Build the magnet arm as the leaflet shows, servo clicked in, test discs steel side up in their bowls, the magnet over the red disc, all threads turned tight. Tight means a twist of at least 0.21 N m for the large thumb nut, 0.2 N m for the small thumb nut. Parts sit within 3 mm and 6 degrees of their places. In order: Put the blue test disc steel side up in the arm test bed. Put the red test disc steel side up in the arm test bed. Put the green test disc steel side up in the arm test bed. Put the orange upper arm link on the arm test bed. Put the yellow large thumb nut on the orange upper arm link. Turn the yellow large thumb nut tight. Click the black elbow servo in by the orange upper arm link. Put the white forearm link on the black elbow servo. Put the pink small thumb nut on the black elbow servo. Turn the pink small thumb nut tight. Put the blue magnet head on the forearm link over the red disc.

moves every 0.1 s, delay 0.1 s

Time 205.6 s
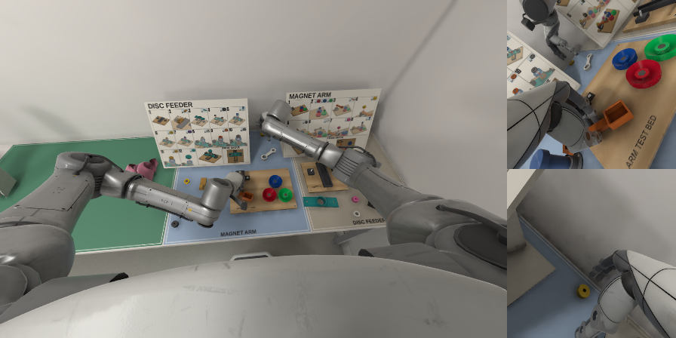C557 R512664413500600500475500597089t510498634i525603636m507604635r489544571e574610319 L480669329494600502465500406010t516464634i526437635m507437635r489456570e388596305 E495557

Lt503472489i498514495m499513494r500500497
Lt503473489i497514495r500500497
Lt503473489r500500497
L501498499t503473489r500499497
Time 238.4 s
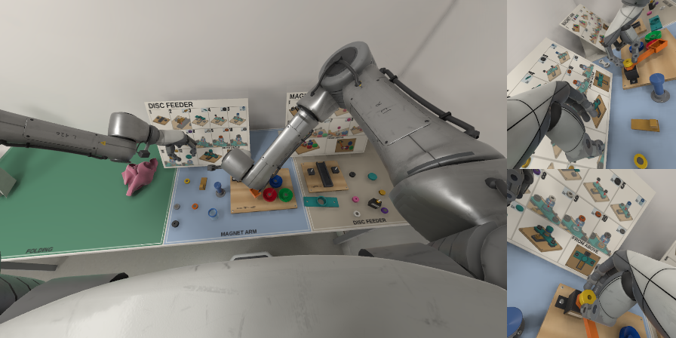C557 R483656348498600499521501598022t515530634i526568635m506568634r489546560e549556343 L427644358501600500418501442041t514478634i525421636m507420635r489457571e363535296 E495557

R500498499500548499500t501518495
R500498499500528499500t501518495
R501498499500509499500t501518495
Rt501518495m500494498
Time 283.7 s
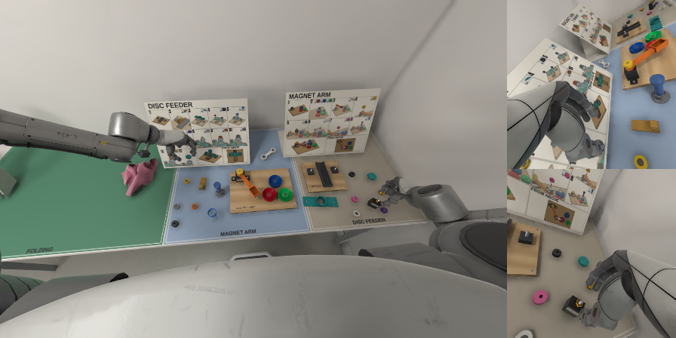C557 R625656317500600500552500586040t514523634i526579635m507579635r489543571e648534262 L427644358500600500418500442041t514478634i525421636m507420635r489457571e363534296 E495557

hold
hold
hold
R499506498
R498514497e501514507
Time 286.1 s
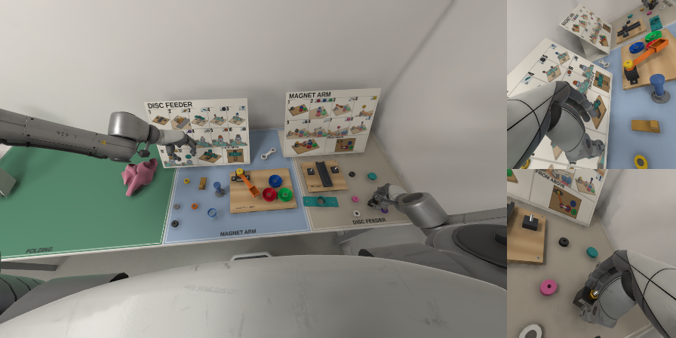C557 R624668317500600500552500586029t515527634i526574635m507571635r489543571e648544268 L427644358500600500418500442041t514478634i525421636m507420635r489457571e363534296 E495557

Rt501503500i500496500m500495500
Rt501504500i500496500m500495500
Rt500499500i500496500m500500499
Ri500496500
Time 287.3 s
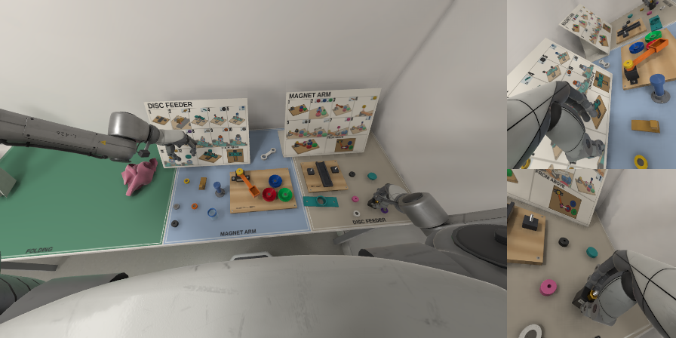C557 R624668317500600500552500586018t516532634i525567635m507566635r489543567e648544268 L427644358500600500418500442041t514478634i525421636m507420635r489457571e363534296 E495557

Rt504536484r500501497
Rt504536484r500501497
R499495499t504536484r500501497
R499489499t504536484
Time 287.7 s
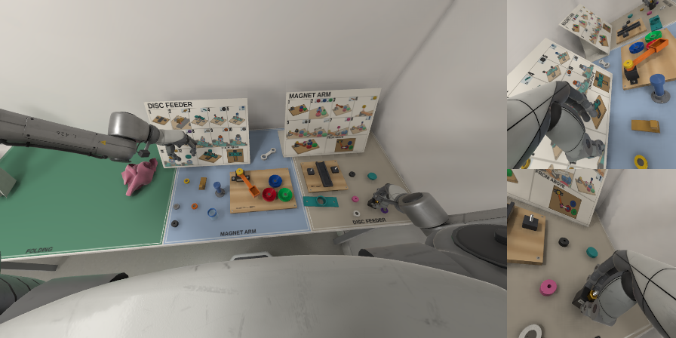C557 R624668317500600500552500586018t516532634i526566635m507566635r489544564e648544268 L427644358500600500418500442041t514478634i525421636m507420635r489457571e363534296 E495557

R500482499500497500500t504536484r500501498
R500475499500492500500t504536484
R498468499500487500500t504536484r500502499
R496464501500484500500t504536484
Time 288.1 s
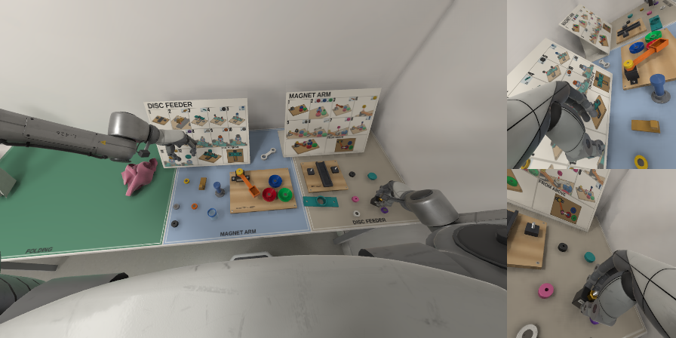C557 R624661317500600500547500588018t516532634i526566635m507566635r489545561e648538263 L427644358500600500418500442041t514478634i525421636m507420635r489457571e363534296 E495557

R490465504500482500500t504536484
R483469508500481500500t504536484
R477476512500481501500t504536484
R472484515500481501500t504536484
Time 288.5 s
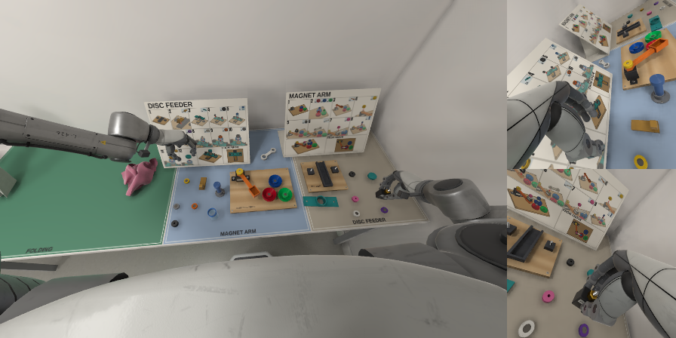C557 R620647319501600500522500598018t516532634i526566635m507566635r489547560e648527254 L427644358500600500418500442041t514478634i525421636m507420635r489457571e363534296 E495557

R469490517501481501500t504536484i497483493
R467495518501481500500t504536484
R467498518500482500500t504536484
R467499517500482501500t504536484
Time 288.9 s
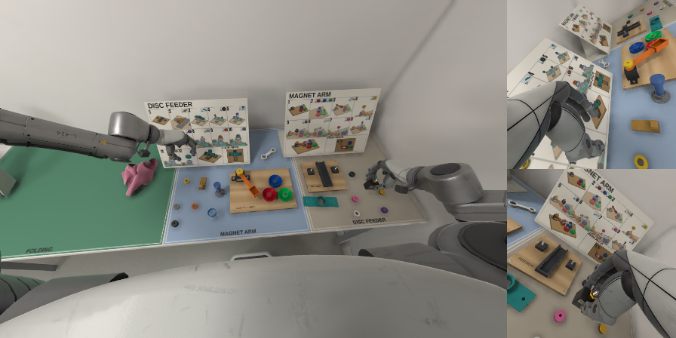C557 R607642327500600500493500600018t516532634i526566635m507566635r489547560e648528256 L427644358500600500418500442041t514478634i525421636m507420635r489457571e363534296 E495557

R467499517500481501500t504536484m498479489
R467498517500481500500t504536484
R467498517501482500500t504536484e495509529
R467499517501482500500t504536484i496484494
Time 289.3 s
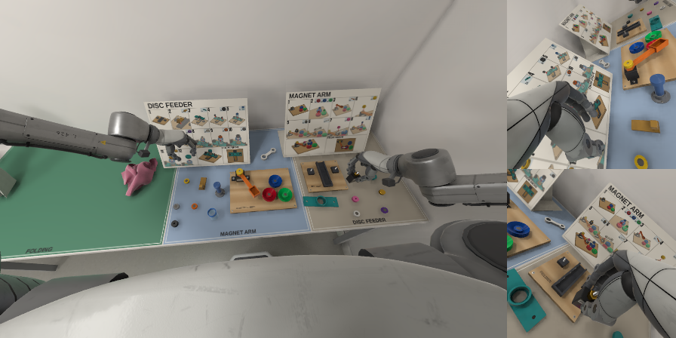C557 R592642335500600499465501594018t516532634i526566635m508566635r489547560e647533265 L427644358500600500418500442041t514478634i525421636m507420635r489457571e363534296 E495557

R467498518500481500500t504536484
R467498517500481500500t504536484
R466498515500482500500t504536484
R466499513500482500500t504536484
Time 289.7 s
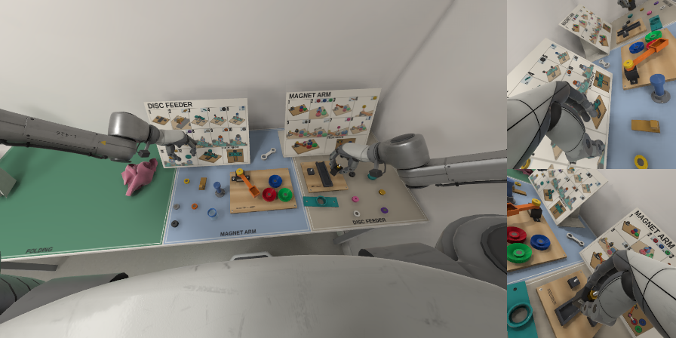C557 R578642343500600500440500580018t516532634i525566635m508566635r489547560e644535279 L427644358500600500418500442041t514478634i525421636m507420635r489457571e363534296 E495557

R465499511501481501500t504536484
R463498507501481501500t504536484
R463498502500482500500t504536484
R463498498500482500500t504536484
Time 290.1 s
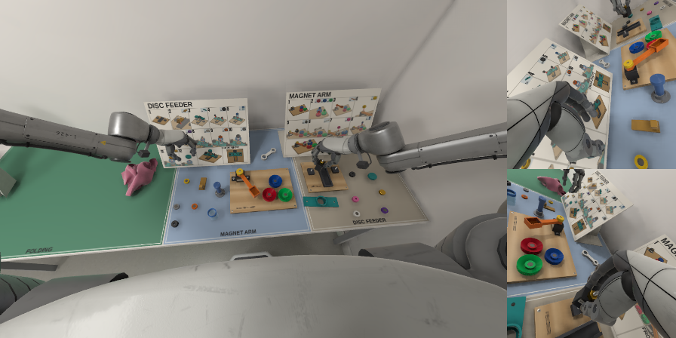C557 R562642348500600500420499559018t516532634i525566635m508566635r489547560e637535295 L427644358500600500418500442041t514478634i525421636m507420635r489457571e363534296 E495557

R463499494500482500500t504536485
R464499490500482500500t504536485
R465499488500481500500t504536485
R465499486500481500500t504536484
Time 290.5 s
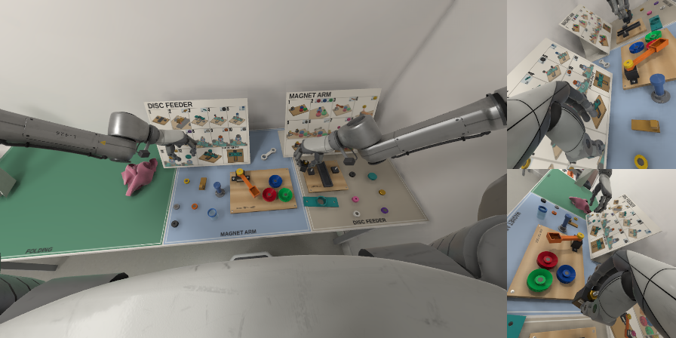C557 R546642346500600500406500535018t516532634i525566635m508566635r489547560e627533308 L427644358500600500418500442041t514478634i525421636m507420635r489457571e363534296 E495557

R465498486500482500500t504536484
R465499486500482500500t504536484
R465499486500481500500t503536484m497478488
R465499485499481500500t503536484
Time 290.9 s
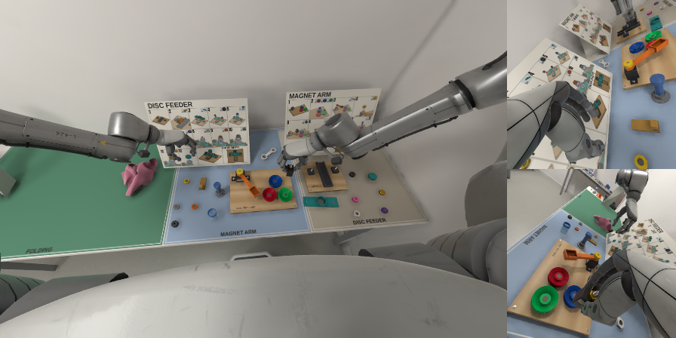C557 R531642340500600501400500507018t516532634i525566635m508566635r489547560e615531320 L427644358500600500418500442041t514478634i525421636m507420635r489457571e363534296 E495557

R466498486499482500500t503536484i499484494
R466498486500482501500t503536484m498479489
R465499486500481501500t503536484e464503520
R466500486500481500500t503536484
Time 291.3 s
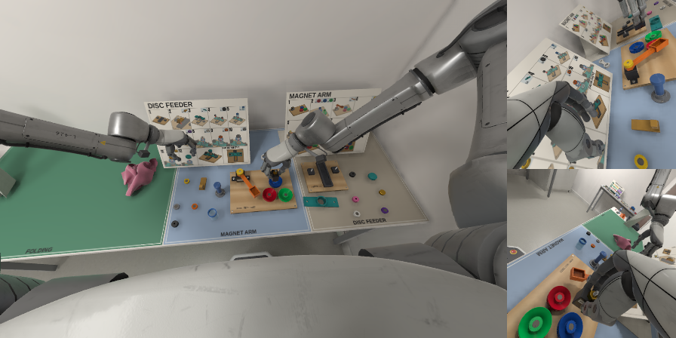C557 R516642334500600500402500478018t516532634i526566635m506566635r489547560e599530330 L427644358500600500418500442041t514478634i525421636m507420635r489457571e363534295 E495557

R467501486500482500500t503536484
R468502487500483500500t503537484
R475504490500486500500t503537484
R485508493500489500500t503537484i497484494
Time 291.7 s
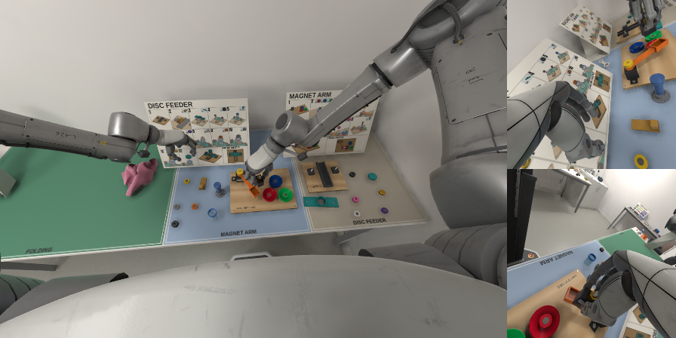C557 R501643329500600500412500452018t515532634i526566635m503565635r489547560e581530338 L427644358501600500418500442041t514478634i525421636m507420635r489457571e363534295 E495557

R494508496500493501500t503537484
R499503498500497501500t502537484
Rt502537484
Rt502537484
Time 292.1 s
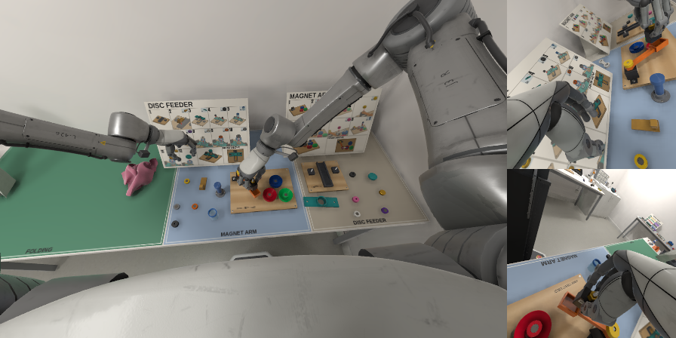C558 R496646327500600500419500442018t515532634i525566635m503565635r489547560e574533340 L427644358501600500418500442041t514478634i525421636m507420635r489457571e363534295 E495557

R501499499t502537484
Rt501536484
Rt501536484
R503500499t501536484
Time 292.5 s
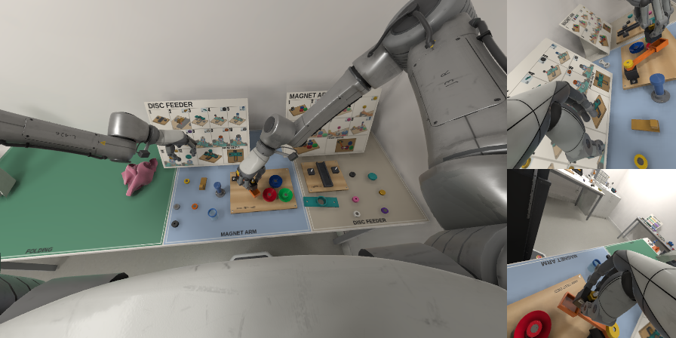C557 R496646327500600500419500442018t515532634i525566635m503565635r489547560e574533340 L427644358501600500418501442041t514478634i525421636m507420635r489457571e363534295 E495557

Rt501536484
Rt501536484
Rt500536484
Rt500536484
Rt500536485
R503502497500498500500t500536485
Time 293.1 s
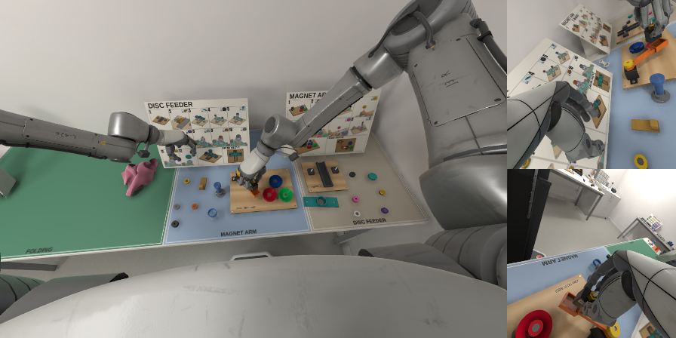C557 R497646327500600500418500442018t515532634i525566635m503565635r489547560e575533340 L427644358501600500418501442041t514478634i525421636m507420635r489457571e363534295 E495557

R504505494500496500500t499536485
R504507493500495499500t499536485m502479489
R504507494500496499500t499536485
R503506497500497500500t499536484m501480489
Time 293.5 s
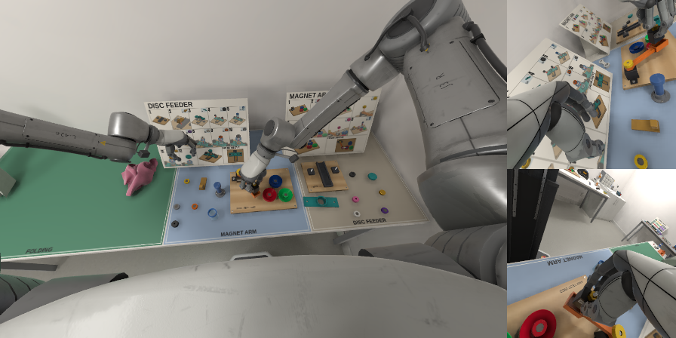C557 R498649325501600500422501437018t515531634i525566635m507565635r489547560e573535341 L427644358501600500418500442041t514478634i525421636m507420635r489457571e363534295 E495557

R502506498t499537484
R501505499t499537484i497487495m494481490
R501503499t499538484
Rt499537484
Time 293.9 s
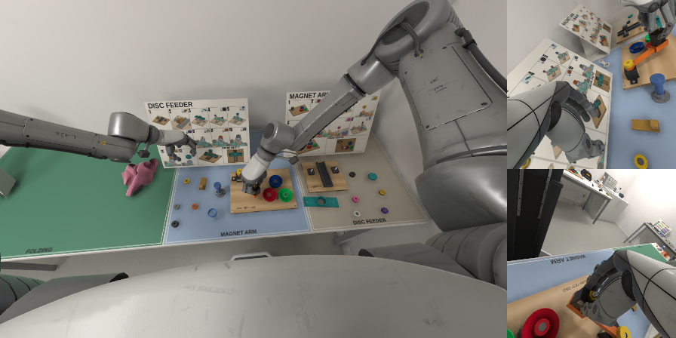C557 R498651325500600500423500436018t515531634i525565634m509565635r489547560e573537341 L427644358501600500418501442041t514478634i525421636m507420635r489457571e363534295 E495557

Rt499537485m498479489
Rt499537484
Rt499537485
Rt499537484m495480489
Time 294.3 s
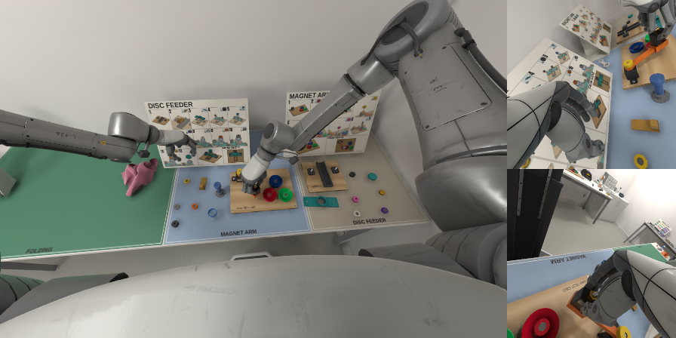C557 R498651325501600500423500436018t515531634i525565634m511565635r489547560e573537341 L427644358501600500418501442041t514478634i525421636m507420635r489457571e363534295 E495557

R501498499t499537484i498486495
R501494499t499537484
R500490501t500537484i498487495
R499488503t500537484m494479489
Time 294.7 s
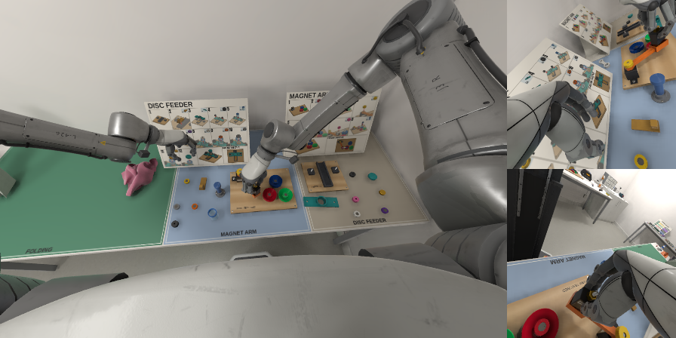C558 R498650325501600500423500436018t515531634i526565635m512565635r489547560e573536341 L427644358501600500418500442041t514478634i525421636m507420635r489457571e363534295 E495557

R497490505t500537484
R497492506t500537484m494479488
R498495504t500537484
Rt500537484m495478488
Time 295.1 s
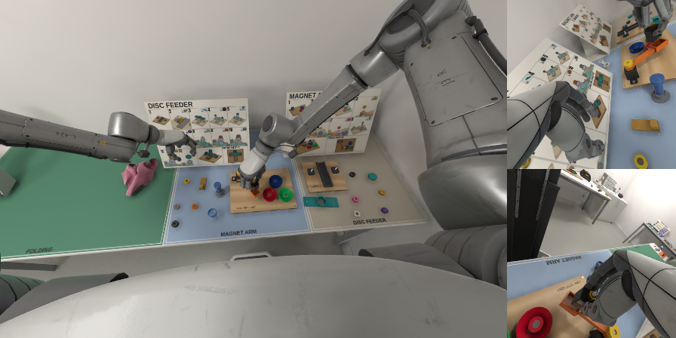C557 R497646327501600500423500436018t515531634i526565635m509565635r489547560e572533341 L427644358501600500418501442041t514478634i525421636m507420635r489457571e363534295 E495557

Rt500537484
Rt500537484
R502500498t500537484
R503503496500502500500t500537484
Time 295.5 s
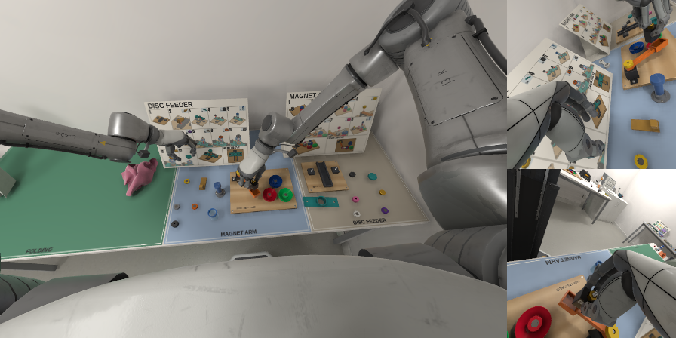C557 R497646327501600500423500436018t515531634i525565635m506565635r489547560e572532340 L427644358501600500418501442041t514478634i525421636m507420635r489457571e363534295 E495557

R504506494500504500500t500537484
R504507493500505500500t500537484
R504507493500505500500t500537484
R503507495t500537484
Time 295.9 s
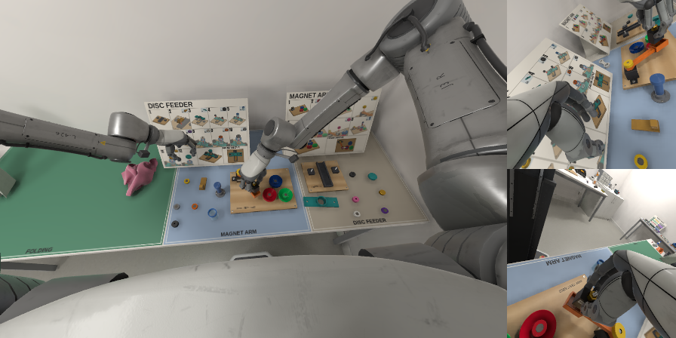C557 R498649325501600500419500441018t515531634i525565635m506565635r489547560e574535340 L427644358501600500418501442041t514478634i525421636m507420635r489457571e363534295 E495557

R502506497501502500500t500537484
R501504499t500537484
R501503499t500537484
Rt500537484
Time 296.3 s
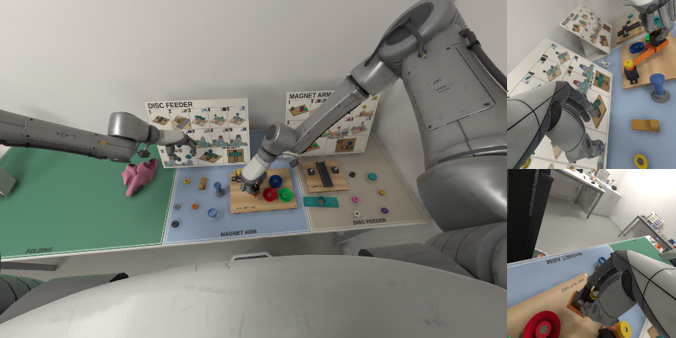C557 R498651325501600500418501443018t515531634i525565635m506565635r489547560e575537341 L427644358501600500418501442041t514478634i525421636m507420635r489457571e363534295 E495557

Rt499537484
Rt499537484
Rt499537484
R501500499t499537484
R501502499t499537484
R501504499t499537484
